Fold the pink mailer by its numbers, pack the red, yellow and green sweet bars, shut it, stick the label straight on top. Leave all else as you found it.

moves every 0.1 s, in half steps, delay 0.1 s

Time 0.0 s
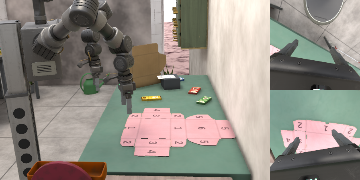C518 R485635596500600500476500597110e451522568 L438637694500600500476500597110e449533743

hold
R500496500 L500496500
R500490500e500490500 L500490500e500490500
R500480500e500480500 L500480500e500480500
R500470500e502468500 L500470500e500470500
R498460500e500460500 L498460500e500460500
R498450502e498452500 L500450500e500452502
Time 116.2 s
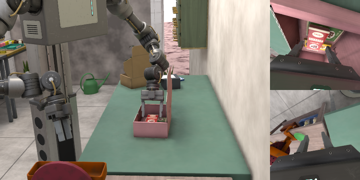C518 R432631516522591465528529592044e349576506 L514655619492589456598500483076e517573710

hold
hold
hold
Le512492499
L500500500e528482496
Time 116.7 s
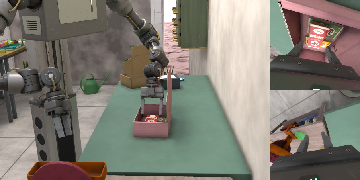C518 R432628516522591465528529592044e349573506 L514652619492589456598500483076e517570710

Le540474492
Le541472490
Le541470488
Le539472486
Le537474484
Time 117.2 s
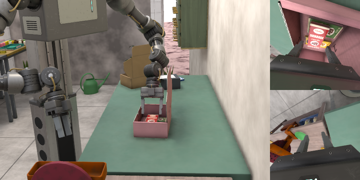C518 R432628515522591465528529592044e349573506 L514652619492589456598500483076e525564708

Le535474484
R514500499504498502500 L498490502
R526504497510496505500 L496480502
R546510499516490507500 L488468501492500500500
R564514494514482505500e566598650 L484454499478496497500
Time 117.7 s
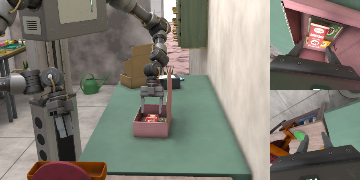C518 R435629515521592468526526593044e349578513 L513650619492590456598500483076e532559706

R583518491512476503500 L478446497468494490500
R599522488510470501500 L468452472477486475500
R605522486508466500500 L459468454496478466500e438570495
R587520489504472500500 L461484454510476470500e440584471
R559514491500480500500 L474494468515482481500e454568465
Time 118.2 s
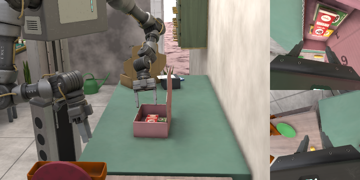C518 R455633513524596483505516599044e374598546 L507640615509582443598484492076e523562713

R540508494498486500500 L481498477517488489500e468554462
R536506498498488500500 L483498479515490491500e464554460
R536506496498490502500 L487496479513490491500e450560455
R536506496498490502500 L487498481517488491500e433572442
R538508494494490506500 L485502483532488502500e451568415
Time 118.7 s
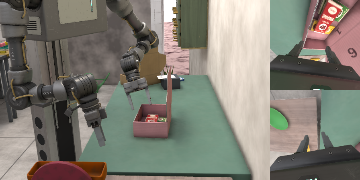C518 R467636512525596486492516598044e387599551 L502639609525586455596473501076e513576704

R538508496490492507500 L483502483547488515500e474558392
R526506493490494507500 L491500483539490516500
R512504497 L497500490522494509500
hold
hold
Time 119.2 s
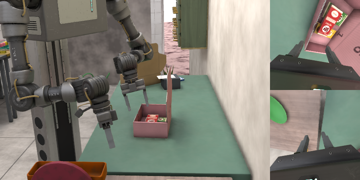C518 R474638510521596482485521597044e392598542 L499639605521596482598479502076e506588686

R500496504500500500500
hold
hold
hold
hold
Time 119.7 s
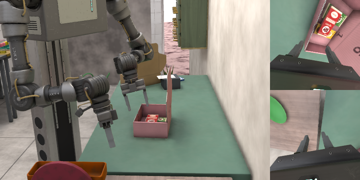C518 R474637511521596482485521597044e392598542 L499639605521596482598479502076e506588685

B499500506
B496500518
B492500534
L500500502 B488500548
R500498504 B485499560
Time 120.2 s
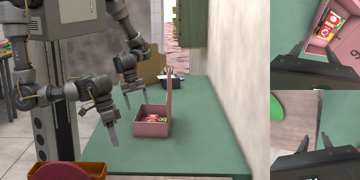C518 R478637514522596483481521596044e395598543 L498639610522596484598479506076e502588690

L498498506 B484499569
B482499575
R502500500 B482499576
B482499576
L500500500 B483499571
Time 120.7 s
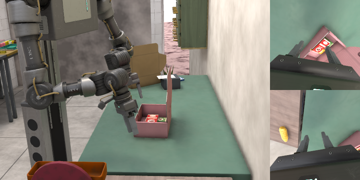C518 R495637538525596489458521588044e407598545 L491639636525596489593479530076e475588715

B484499565
R498500498 B487499553
L500500498 B491499539
B494500524
hold
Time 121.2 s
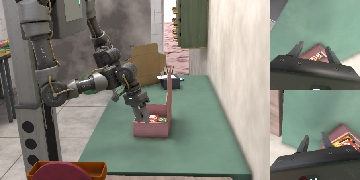C518 R504637562527596494440521577044e418598549 L480638656527596495584479549076e448588730

R500500496 L502500496
hold
hold
hold
R500500500500500502496 L502500500500502498464
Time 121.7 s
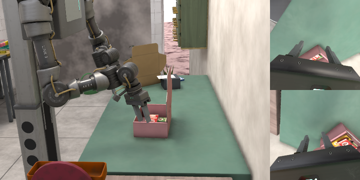C518 R505637563527596495439521576044e418598550 L479639657527596495584479551076e446588730

R508500498501496518500 L516498501503512488500
R520498497502488534500 L536498502505524478500
R538494498508472538500 L570496506507530474500
R552492499514456529500 L596494505509528476500
R556490499519446515500 L610490506511522483500
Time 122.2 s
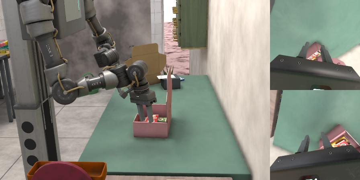C518 R508637562510599499430508571040e429596553 L486638658538592494586467538040e452584734

R554488497518442503500 L612488506511516487500
R554490495514440495500 L610490508510510495500
R556492493509444490500 L616492510510506503500
R544496496500458494500 L614494510509508513500
R532496498494474498500 L611496512507514520500
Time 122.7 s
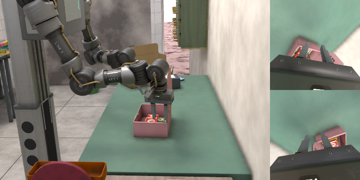C518 R522634562502599515405498530040e446590565 L513636659544590496588458523040e436596715

R516498497494488500500 L607494512504524530500
L606492510502534540500
L588492505497544548500
L562496501495550552500
L534496502494538540500
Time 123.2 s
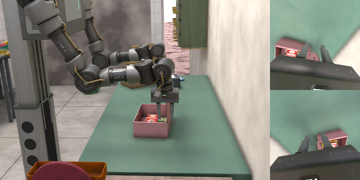C518 R526634561502599512402500518040e450588564 L540634661516598492599483500040e456593680

L514496501497520518500
L498498500
L496496500500500498500
R498498500
R502500504500500500496 L500502496500498500496
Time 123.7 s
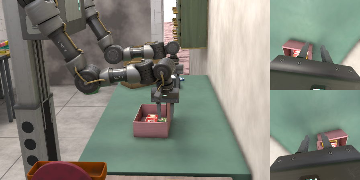C518 R526634561502599512402500518040e449589564 L544634661497599488598500482040e469587675

R503500514 L499502486
R505500526 L495500476
R504498536 L492498465
R506498542 L490498459
R506500538 L492500462500498500500
